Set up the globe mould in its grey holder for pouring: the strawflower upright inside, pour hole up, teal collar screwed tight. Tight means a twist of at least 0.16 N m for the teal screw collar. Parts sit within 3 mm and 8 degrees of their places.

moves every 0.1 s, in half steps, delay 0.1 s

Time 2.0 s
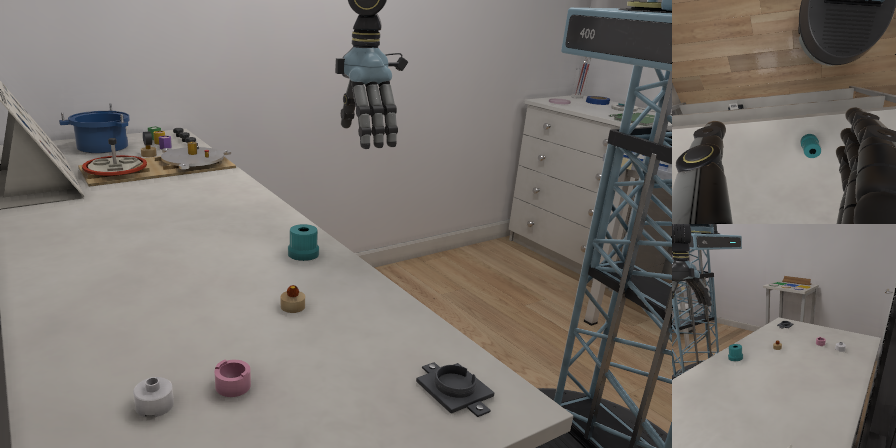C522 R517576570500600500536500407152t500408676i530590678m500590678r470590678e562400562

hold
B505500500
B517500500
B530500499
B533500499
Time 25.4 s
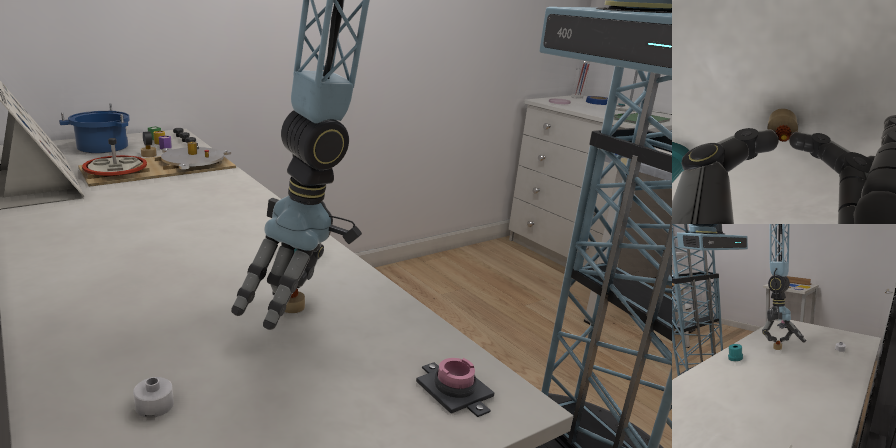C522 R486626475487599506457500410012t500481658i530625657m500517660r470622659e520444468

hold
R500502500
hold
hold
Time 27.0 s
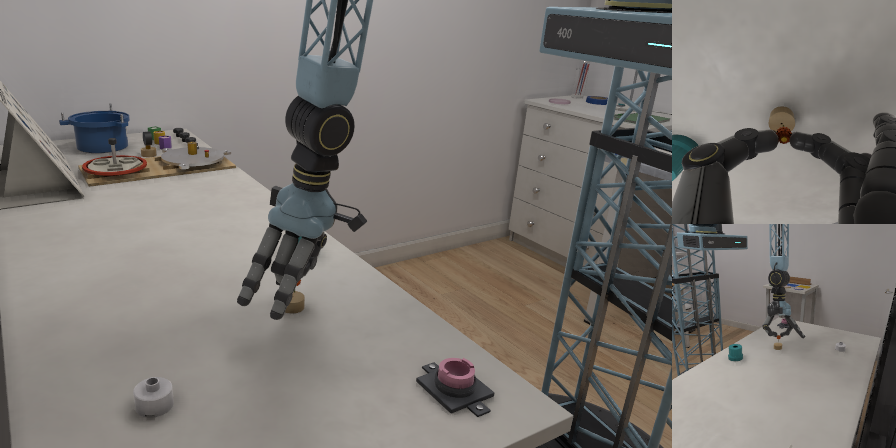C522 R488619473487599506460500408013t500481658i530616663m500517660r470617664e522438468

R567470441500478500500
R578474431500474500500
R590478422501470498500
R595480416501468498500
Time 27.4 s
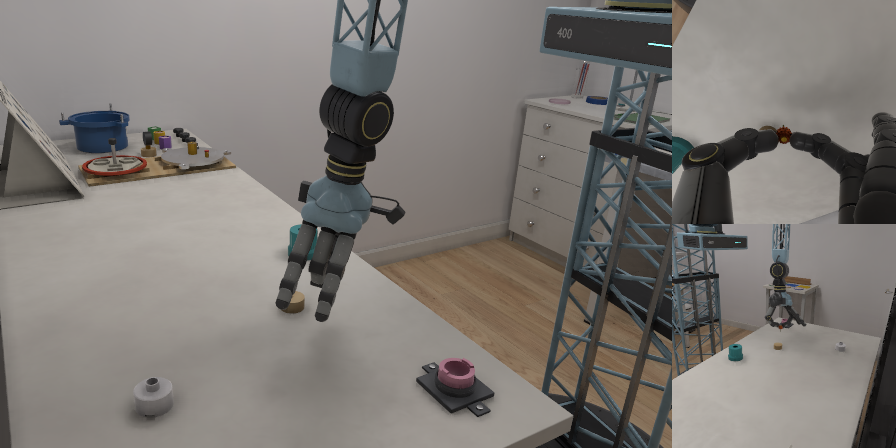C522 R502613461486599503475499403013t500481658i530616664m500517660r470619662e531431457

R599486413501466498500
R599490413500466500500
R599496413500466500500
R599500413500466500500
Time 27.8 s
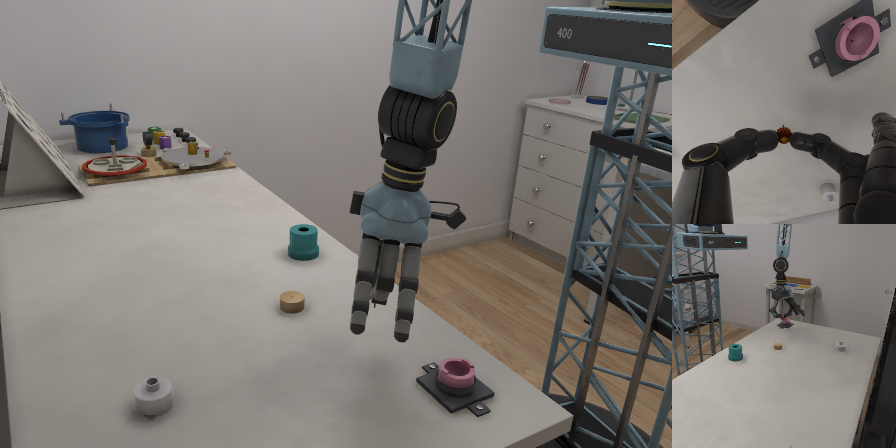C522 R525610441486599499502500400013t500481658i530616664m500517660r470619662e549426434

R595506416500468500500
R590512422500470500500
R574522434500474500500
R556528449500480500500
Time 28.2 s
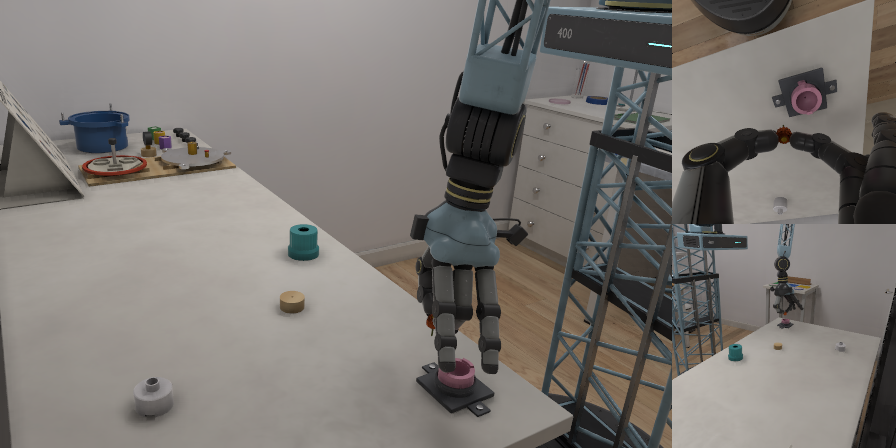C522 R542612427486599497522500402013t500481658i530616664m500517660r470619662e563428420

R535528471501488498500
R518524485500494500500
R506514494498498499500
R503506499
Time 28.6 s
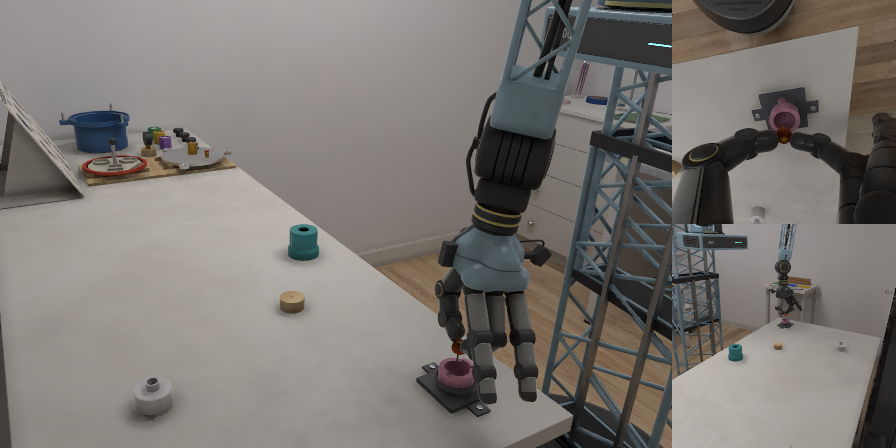C522 R548617421486599496530501404013t500481658i530616664m500517660r470619662e571433412

R499500502
hold
hold
R497506501497500498500
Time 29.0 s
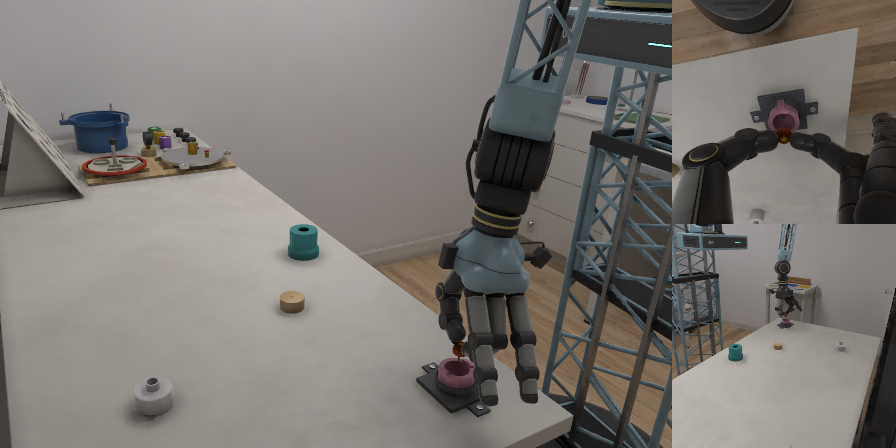C522 R549618421487599496529500404013t500481658i530616664m500517660r470619662e570434412

R497512501495500497500
R496516503496500495500
R497516501496500495500
R498512499
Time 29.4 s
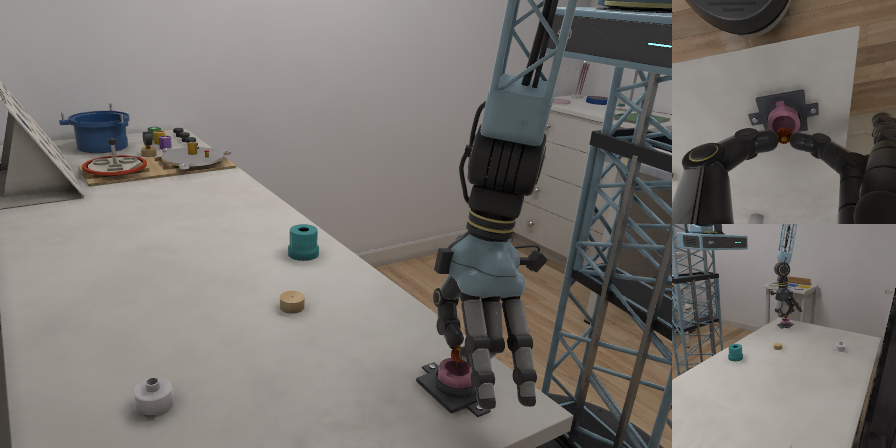C522 R548620421489599493529497404013t500481658i530616664m500517660r470619662e566436414

R499508502
R500504500
hold
hold
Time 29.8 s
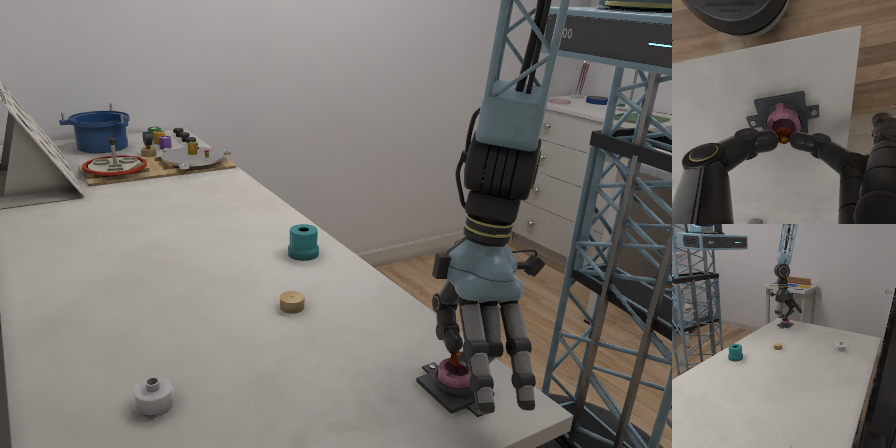C522 R548622421490599492529496404013t500481658i530616664m500517660r470619662e563437415

hold
R502502501
R502506501
R500508500
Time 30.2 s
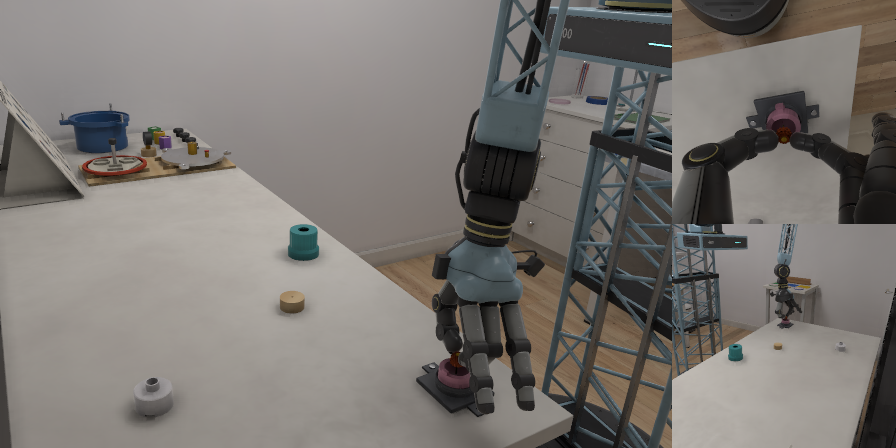C522 R548622421490599492529495404013t500481658i530616664m500517660r470619662e563438415

R500508500
R500506500
R499504502
R499506502
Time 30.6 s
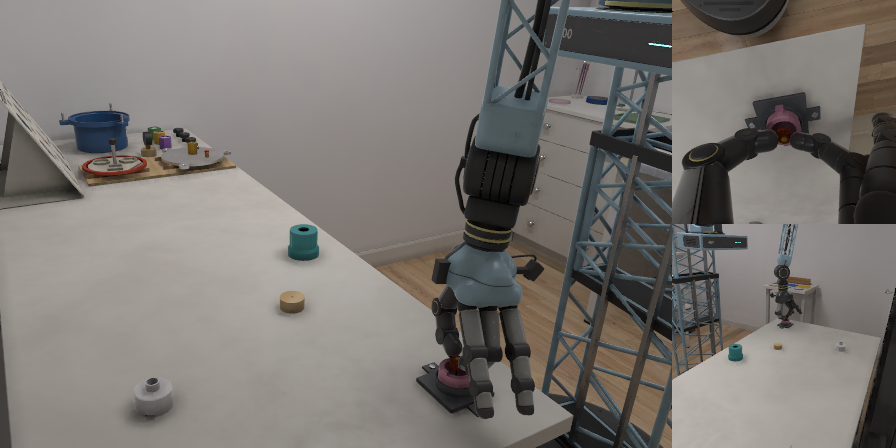C522 R548624421490599492529495404013t500481658i530616664m500517660r470619662e563439415

R501508503
hold
R499504502
R499504502m500499500
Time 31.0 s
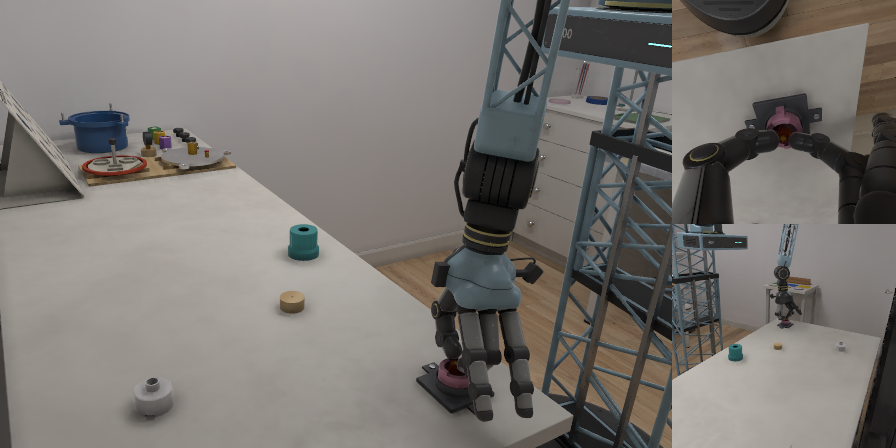C522 R548625422490599492529495404010t500482657i530616664m500516660r470619662e562441414

R500498500t500502501i500509493m500498501r500505495
Rt500499500m500500501
Rt500501500i500503497m500498499r500503497
Rm500498499r500501499
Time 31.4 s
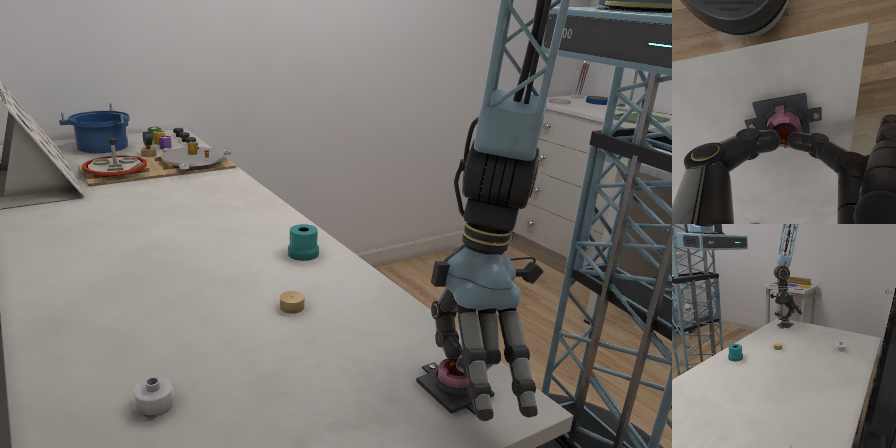C522 R548625421490599492529495404009t500482658i530624658m500515660r470620661e562440414

Ri500498502r500501499
Ri500501499
Ri500507494m500500501r500507494
Rt500504500m500497501
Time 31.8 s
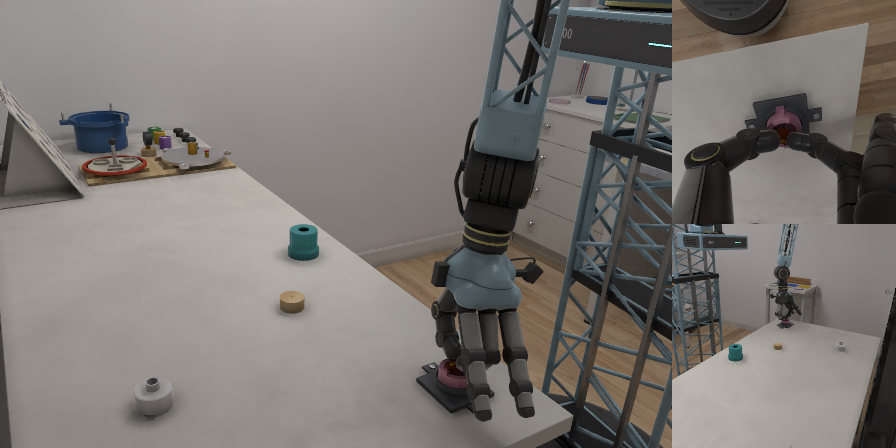C522 R548625421490599492529495404007t500483658i530618663m500513659r470617663e562440414

Rt500505500m500496500
R500500500501498498500t500497500i500503497m500504500
R498498499506492494500t500491501m500509500
R492494498509488489500t500487500m500513500
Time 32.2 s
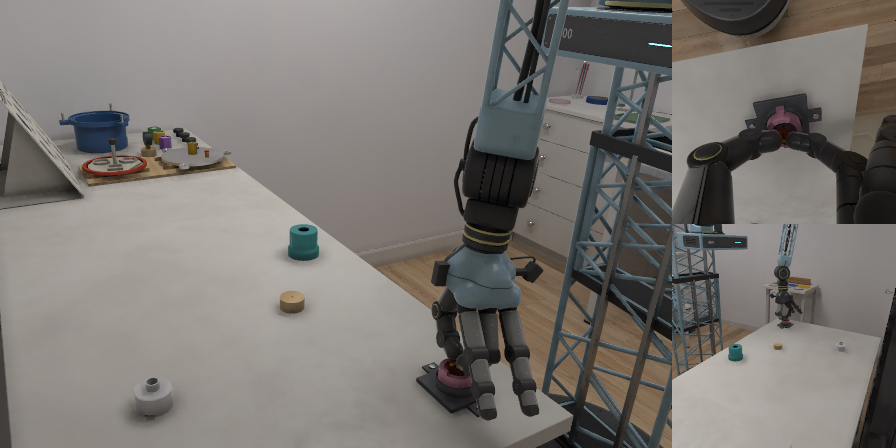C522 R548624421491599493531496405010t500482658i530623659m500516660r470625657e561440415

R490490497511486485500t500492500i500503497m500508500
R490490497510486487500m500503500
R495494497507492492500
hold
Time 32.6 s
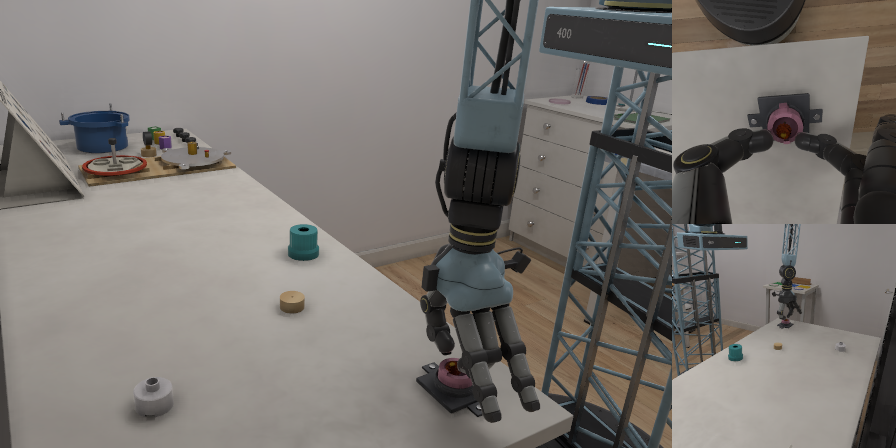C522 R547623421499600499539500408025t500474658i530622659m500524660r470625657e554438422

hold
Rt500501500
R500502500t500505500i500503497m500497500
R500508500t500506500m500495500
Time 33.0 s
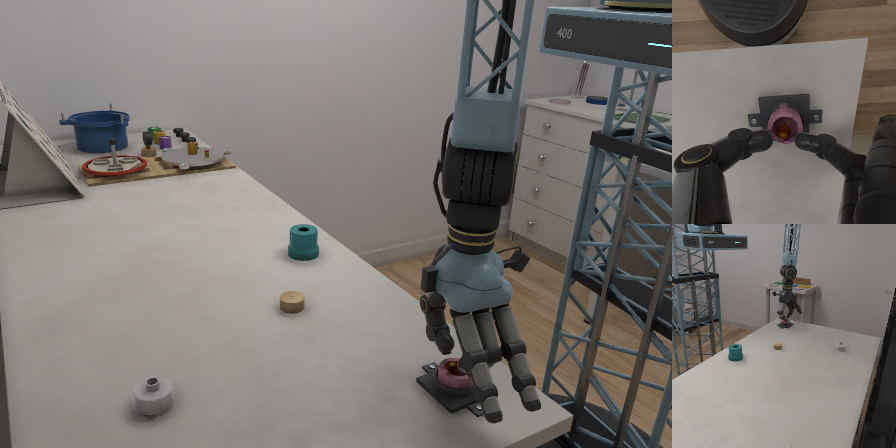C522 R547623421500600500539500408025t500475658i530622659m500523660r470625657e553437423

R500512500m500495500
R500512500t500503500i500503497m500495500
R500510500t500503500m500495500
Rt500503500m500495500
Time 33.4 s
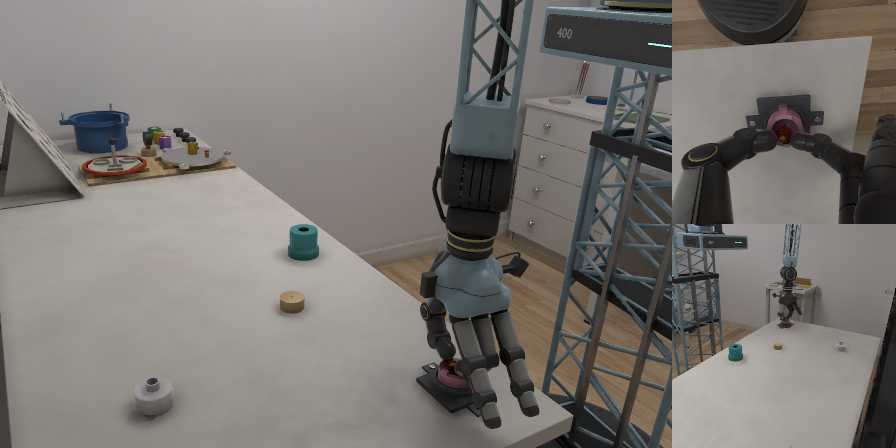C522 R547625421500600500539500408014t500480658i530621660m500517660r470625657e552439423

Rt500504500m500495500
Rt500500499i500503498m500498499r500499501
Ri500501499m500498498r500497502
Ri500499500r500496503
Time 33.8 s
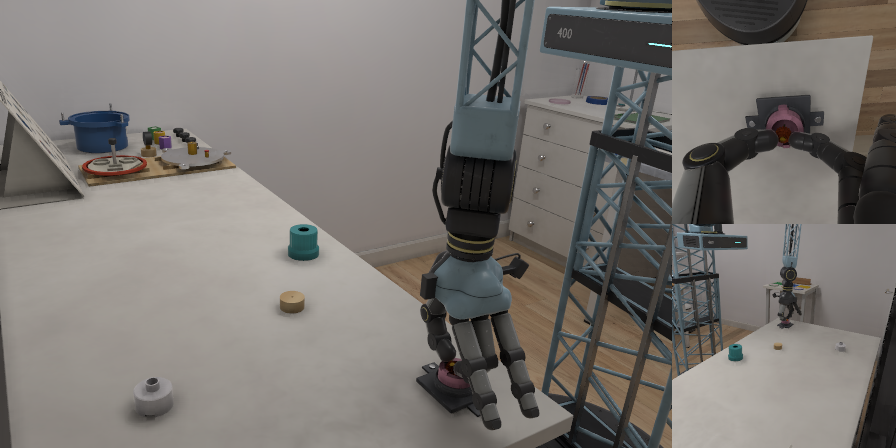C522 R547625421500600500539500408012t500480659i530622660m500516661r470624658e552440423

Ri500497502r500497503
Ri500495504r500495504
hold
hold
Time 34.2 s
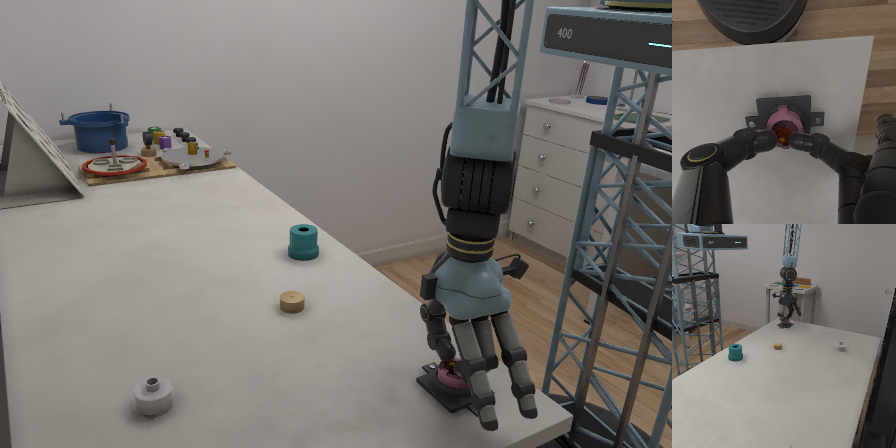C522 R547626421500600500539500408013t500480658i530618662m500516660r470618662e552440423

R502498501
R504498500
R507498499
R509498500t500501499i500499501m500498499r500499501
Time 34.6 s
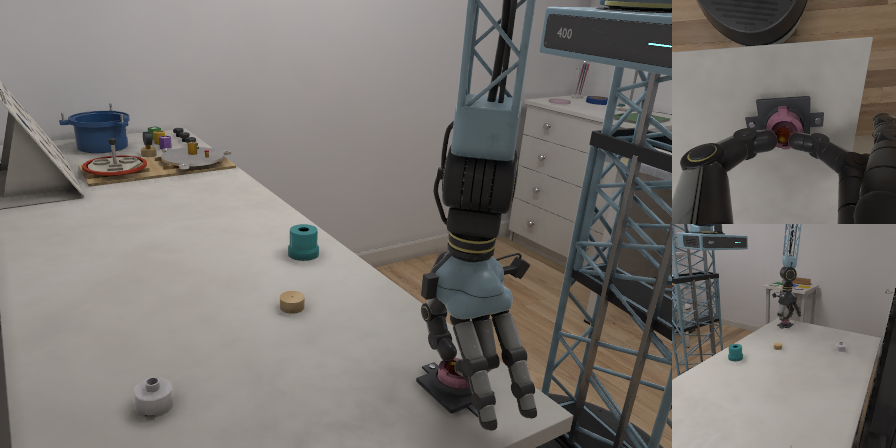C522 R547625421500600500539500408012t500480658i530616664m500515660r470616664e553440422

R506498501
R502498501
Rt500501500
R497500501
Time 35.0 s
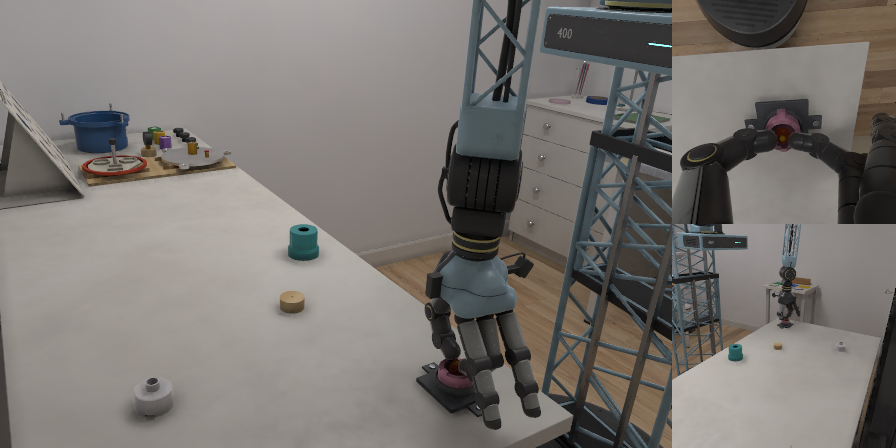C522 R549625421500600500539500408012t500480658i530616665m500515660r470616664e554439422

hold
R499500502
R499500502
R499502502
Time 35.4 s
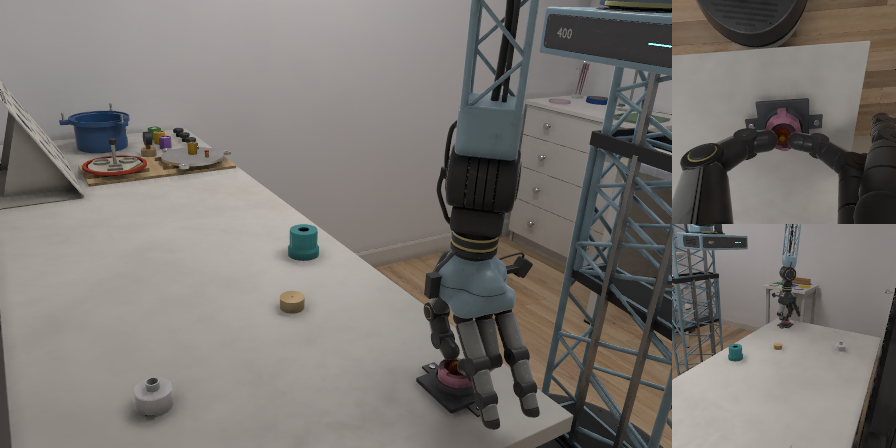C522 R548625421500600500539500408012t500480658i530615665m500515660r470615665e553439422

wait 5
Rm500499500
Rt500501500m500499500
Rt500499500m500501500
hold
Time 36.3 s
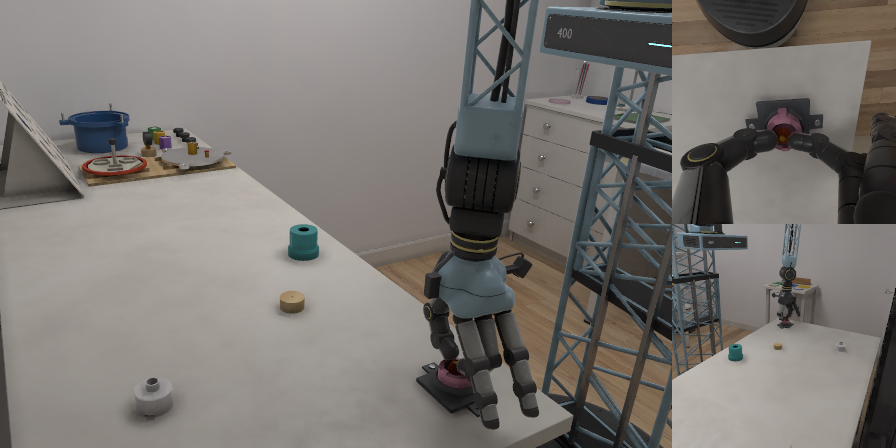C522 R548625421500600500539500408012t500480658i530615665m500515659r470615665e553440422

Rt500498500m500502500
Rt500496500i500504497m500505500r500504497
Rt500498500i500507495r500506495
Ri500507494r500507494
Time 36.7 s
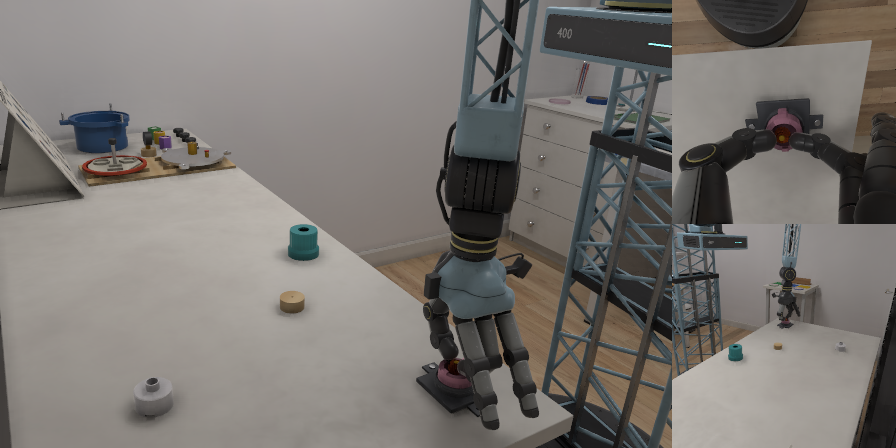C522 R548625421500600500539500408016t500478658i530616664m500517659r470616664e553440422

Rm500502501r500505495
Ri500504496r500504497
hold
hold
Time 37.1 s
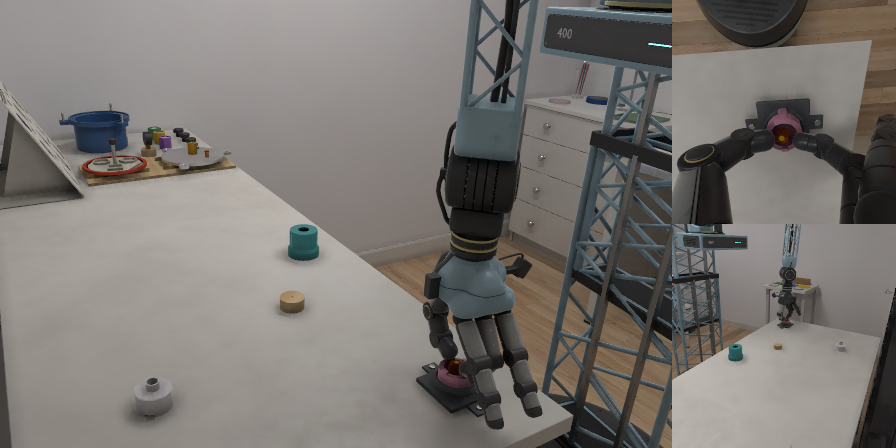C522 R548625421500600500539500408021t500477658i530621660m500521660r470624657e553440422

R500496500i500503497
R500492500
R500486500
R500480500i500503497
R500474500
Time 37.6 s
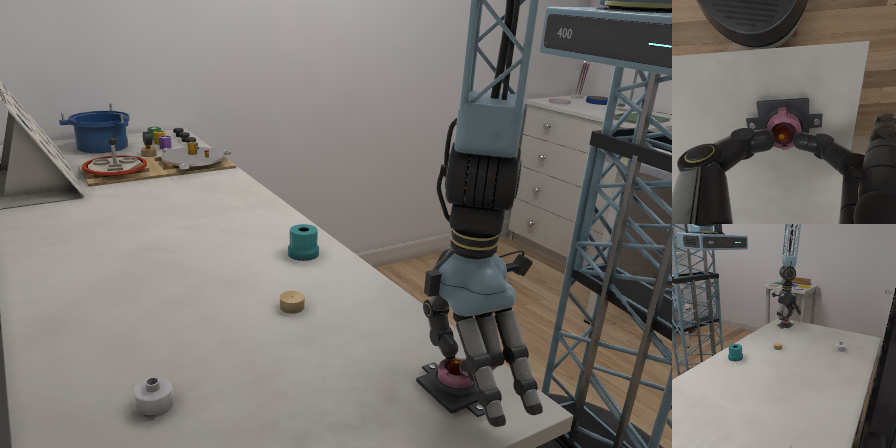C522 R548624421500600500539500408021t500477658i530620661m500521660r470625657e553438422

R500474500i500503497
R502480501i500503497
R500490500i500503497
Ri500503497
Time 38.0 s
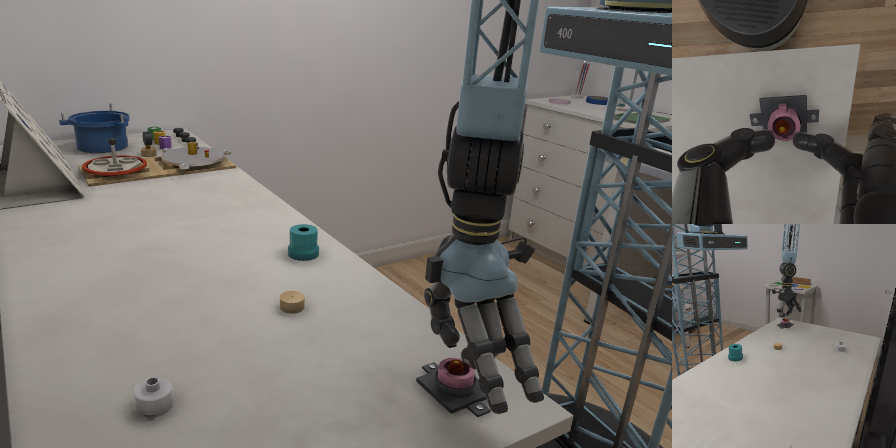C522 R548619421500600500539500408021t500477658i530618663m500521660r470625657e554434424

hold
hold
Rt500497503i500503497m500503503
Rt500484514m500517513
Rt500461521i500504497m500542520
